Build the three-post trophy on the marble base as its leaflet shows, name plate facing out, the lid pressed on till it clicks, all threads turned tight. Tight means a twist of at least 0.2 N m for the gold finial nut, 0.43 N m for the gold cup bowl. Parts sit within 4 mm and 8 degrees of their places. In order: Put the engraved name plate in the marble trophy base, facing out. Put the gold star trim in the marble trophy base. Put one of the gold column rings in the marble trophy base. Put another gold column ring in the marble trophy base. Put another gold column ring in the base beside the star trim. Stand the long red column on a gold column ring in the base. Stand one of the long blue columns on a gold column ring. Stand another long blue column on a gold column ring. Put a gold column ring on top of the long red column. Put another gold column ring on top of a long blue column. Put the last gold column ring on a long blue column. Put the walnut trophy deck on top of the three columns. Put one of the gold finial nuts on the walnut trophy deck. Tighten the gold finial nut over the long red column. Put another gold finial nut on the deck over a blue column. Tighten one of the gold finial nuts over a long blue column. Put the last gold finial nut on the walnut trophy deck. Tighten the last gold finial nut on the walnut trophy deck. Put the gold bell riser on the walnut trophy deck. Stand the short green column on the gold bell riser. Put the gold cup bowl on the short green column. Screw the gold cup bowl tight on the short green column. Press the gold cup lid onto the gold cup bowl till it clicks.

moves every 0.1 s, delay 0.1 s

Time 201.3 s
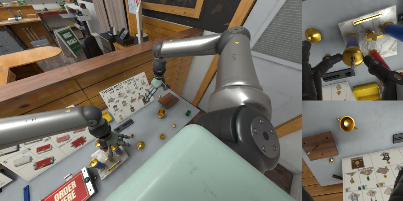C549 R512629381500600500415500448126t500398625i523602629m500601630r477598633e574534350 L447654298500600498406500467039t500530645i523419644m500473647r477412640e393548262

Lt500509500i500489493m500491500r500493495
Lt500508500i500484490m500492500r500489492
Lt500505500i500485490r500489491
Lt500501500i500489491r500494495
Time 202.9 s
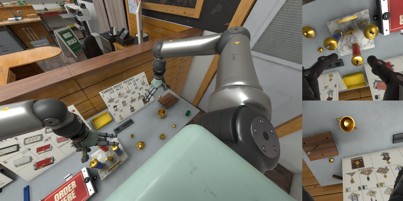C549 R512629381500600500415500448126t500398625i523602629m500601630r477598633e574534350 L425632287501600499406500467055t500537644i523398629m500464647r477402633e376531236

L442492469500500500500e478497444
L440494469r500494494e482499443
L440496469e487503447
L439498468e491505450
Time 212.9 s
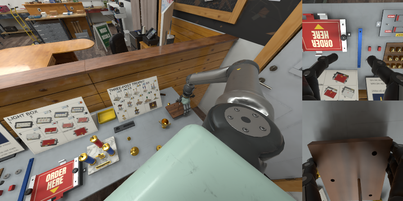C549 R569677390500600500542500409126t500423644i523570646m500570646r477569646e599557338 L330630242500600500406500466055t500537644i523398629m500464647r477397629e367537181

R471448476
R460455469
R453465466
R449471464
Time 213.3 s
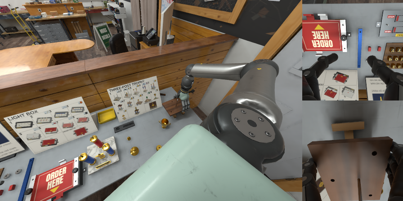C549 R555656380500600501542501409126t500423644i523570646m500569646r477569646e603554334 L330630242500600500406500466055t500537645i523398629m500464647r477397629e367537182

R446477462
R446482462
R444484462
R444486462e460492528 Le500500501
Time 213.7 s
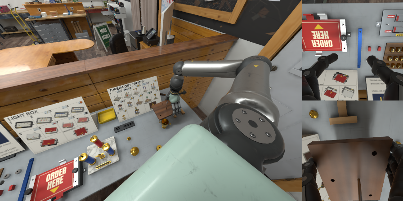C549 R532647364500600501542501409126t500423644i523570646m500569646r477569646e594553342 L330630242500600500406500466055t500537644i523398629m500464647r477397629e367537181

R443488462e453491529
R443489463e445487528 Le499500504
R443492463e435479525
R444492465e433480520
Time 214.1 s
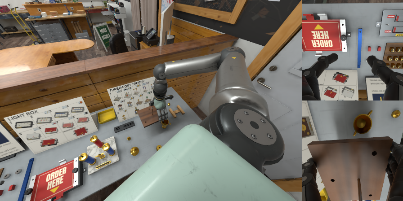C549 R509643350500600501542501409126t500423644i523570646m500569646r477569646e577549352 L330630242500600500406500466055t500537645i523398629m500464647r477397629e367537182

R443492464e430486514
R443493464e428483507
R442494465e426484500
R442493466e428490493
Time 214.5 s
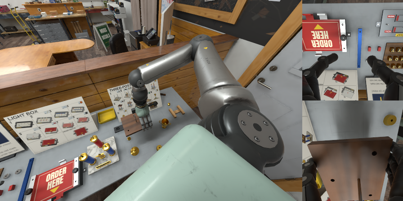C549 R481640333501600501542501409126t500423644i523570646m500569646r477569646e538539358 L331630242500600500406500466055t500537644i523398629m500464647r477397629e367537181

R442495466499500501500e432498488
R443495468e438500484
R443495468e439492477
R441495468e439488470
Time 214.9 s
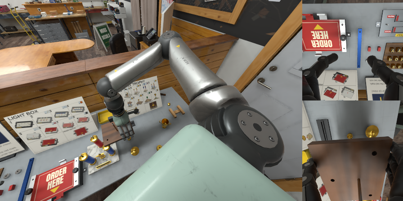C549 R458638321501600501542500409126t500423644i523570646m500569646r477569646e516538353 L331630242500600500406500466055t500537644i523398629m500464647r477397629e368537181

R442494470e444495467
R446495472e451503467
R455496477e461506471
R471497486e475504479
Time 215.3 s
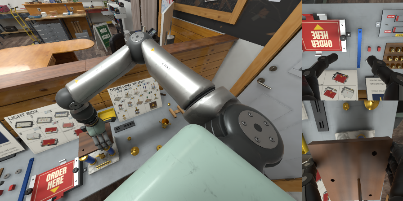C549 R429637307501600500542500409126t500423644i523570646m500569646r477569646e487536336 L331630242500600500406500466055t500537644i523398629m500464647r477397629e368537182

R487498494e488501489
R498498499
Rt500531508m500484504r500481503
hold
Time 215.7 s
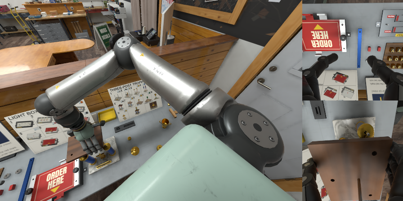C549 R423637304501600500542500409126t500423644i523570646m500569646r477569646e484536334 L331630242500600500406500466055t500537644i523398629m500464647r477397629e368537181

hold
hold
R501499500
hold
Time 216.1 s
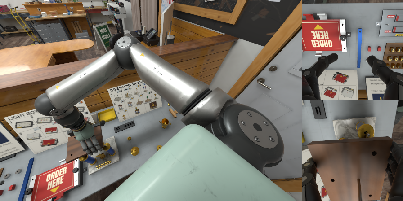C549 R423636304500600500542500409126t500422644i523569646m500569647r477569646e484536334 L331630242500600500406500466055t500537645i523398629m500464647r477397629e368537181

hold
hold
hold
hold
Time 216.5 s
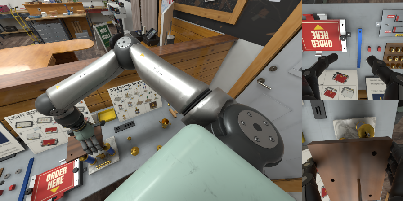C549 R423637304500600500542500409126t500422644i523569646m500569647r477569646e484536333 L331630242500600500406500466055t500537644i523398629m500464647r477397629e368537181

R508505503499500503500
R514511505499500504500
R513513506499500503500
R509512504500500502500
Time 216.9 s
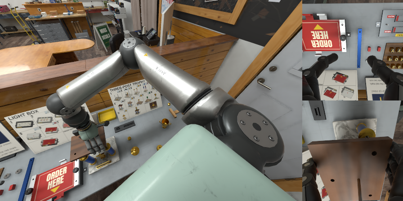C549 R427641306497600500542501409126t500422644i523569646m500569647r477569646e488539338 L331630242500600500406500466055t500537645i523398629m500464647r477397629e368537181

R504507500500500502500
R502501499
hold
hold
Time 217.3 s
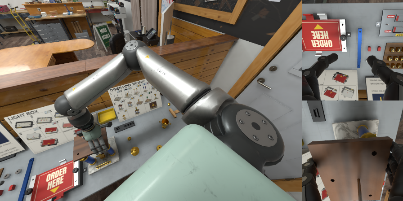C549 R427643306496600500542502409126t500422644i523569646m500569647r477569646e489540339 L331630242500600500406500466055t500537645i523398629m500464647r477397629e368537181

hold
hold
hold
R503498501
